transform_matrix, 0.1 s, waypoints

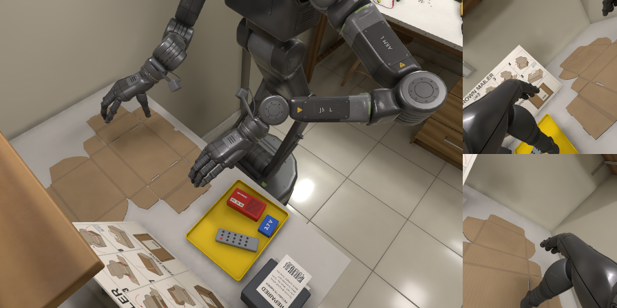R 532 -17 992, 29 -8 -95, 93 -23 30, 96, tips 15 -12 123, 21 106 124, 4 106 125, -13 107 122, -28 104 102. L 460 290 992, 30 -5 -95, -94 17 -31, 96, tips 15 12 123, 21 -106 124, 4 -106 125, -13 -107 122, -28 -104 102. Base. Camera 709 645 1664, -39 -44 -81, -76 65 1
right matrix: 0.241 0.926 0.292 0.532 0.970 -0.228 -0.078 -0.017 -0.005 0.302 -0.953 0.992; gripper: 0.096; thumb: 0.015 -0.012 0.123; index: 0.021 0.106 0.124; middle: 0.004 0.106 0.125; ring: -0.013 0.107 0.122; little: -0.028 0.104 0.102
left matrix: -0.176 -0.936 0.305 0.460 -0.984 0.168 -0.052 0.290 -0.003 -0.309 -0.951 0.992; gripper: 0.096; thumb: 0.015 0.012 0.123; index: 0.021 -0.106 0.124; middle: 0.004 -0.106 0.125; ring: -0.013 -0.107 0.122; little: -0.028 -0.104 0.102
base: 0.000 0.000 0.000

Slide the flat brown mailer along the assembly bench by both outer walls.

right matrix: 0.241 0.926 0.292 0.533 0.970 -0.228 -0.077 -0.017 -0.005 0.302 -0.953 0.992
left matrix: -0.176 -0.936 0.305 0.460 -0.984 0.168 -0.052 0.290 -0.002 -0.309 -0.951 0.992
base: -0.033 0.009 -0.166
